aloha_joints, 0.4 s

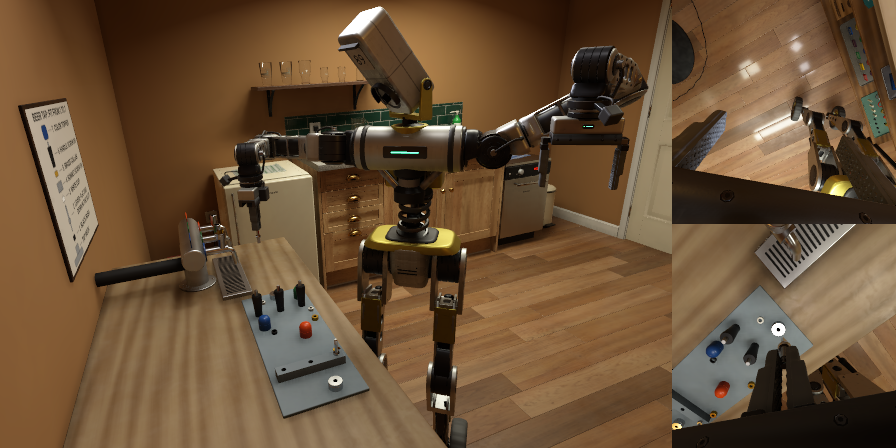R joints 99 114 -94 136 -89 95 -80, 223 -412 235, 0 1 -100, -98 -22 0, 7. L joints 1 118 19 108 124 -98 26, 330 374 423, 0 0 -100, 0 -100 0, 110. Torso joints 480. Base. Camera 1220 206 641, -88 -33 -34, -33 94 -5
[0.012, 2.066, 0.336, 1.892, 2.156, -1.707, 0.446, 1.00, 1.725, 1.985, -1.642, 2.370, -1.559, 1.662, -1.405, 0.06, 0.480, 0.000, 0.000, 0.000]

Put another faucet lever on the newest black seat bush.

[0.011, 2.067, 0.336, 1.891, 2.155, -1.706, 0.445, 1.00, 1.624, 2.222, -1.465, 2.137, -1.515, 1.715, -1.887, 0.00, 0.480, 0.000, 0.000, 0.000]
